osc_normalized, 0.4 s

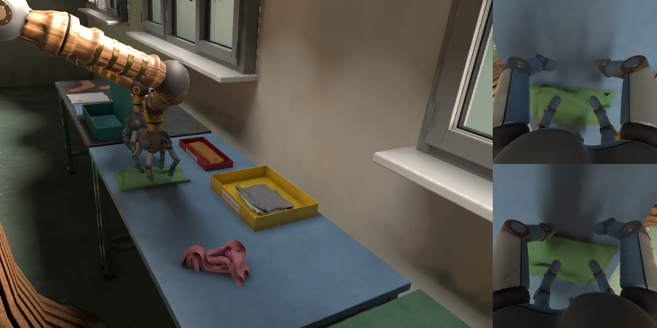R 553 188 83, 0 -1 -100, -81 59 0, 99, tips 0 -60 179, 60 0 179, 0 59 179, -60 0 179. L 570 455 84, 1 0 -100, 66 75 0, 99, tips 0 60 179, 59 0 179, 0 -59 179, -60 0 179. Base. Camera 104 -1315 808, 46 79 -40, 88 -48 6

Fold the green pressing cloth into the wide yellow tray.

[0.129, -0.027, -0.104, 0.012, -0.001, -0.073, -0.02, 0.000, 0.000, 0.000, 0.000, 0.000, 0.000, 0.000, 0.000, 0.000, 0.000, 0.000, 0.000, -0.131, -0.025, -0.098, 0.004, 0.004, 0.061, -0.02, 0.000, 0.000, 0.000, 0.000, 0.000, 0.000, 0.000, 0.000, 0.000, 0.000, 0.000, 0.000, 0.000, 0.000, 0.000]
